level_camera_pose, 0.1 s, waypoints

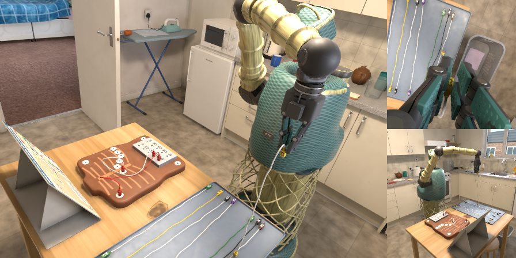R 302 374 605, 3 100 3, 73 0 -68, 11. Base. Camera 846, 6 51 86, 99 -12 0
R576594401503600503573500432011 B500500500

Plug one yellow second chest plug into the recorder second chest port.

R573592402503600503573500432000
